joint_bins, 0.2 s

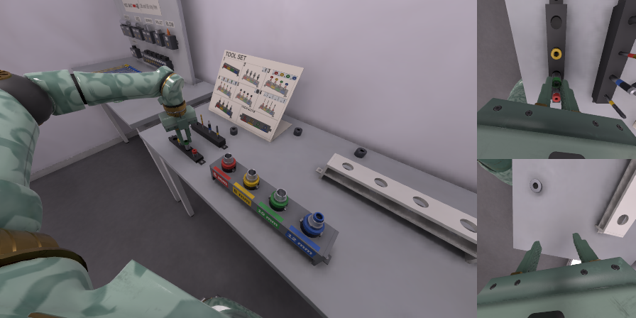R joints 114 94 -79 132 -128 140 -109, 313 -400 1053, 0 -1 -100, 99 11 0, 62. L joints 113 61 -113 88 -112 95 -126, 528 405 923, 1 0 -100, 83 -55 0, 17. Torso joints 275. Base. Head 23 46. Camera 167 32 1311, 64 27 -72, 39 -92 0

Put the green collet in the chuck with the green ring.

128 128 128 128 128 128 128 145 144 128 129 137 126 147 124 1 128 128 128 128 128 128
